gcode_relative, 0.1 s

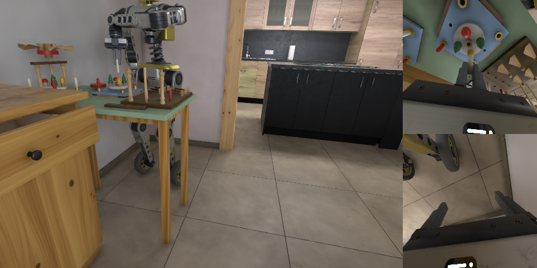R -143 -290 469, -7 5 -100, 6 -100 -5, 110. L 365 31 954, 17 12 -98, -61 79 0, 12. Base. Camera 1265 1021 1032, -83 -42 -36, -47 88 4

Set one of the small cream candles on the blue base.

T2 G91 G1 X-10.6 Y-21.9 Z-4.5 A-0.2 B0.2 C0.0 S0.1
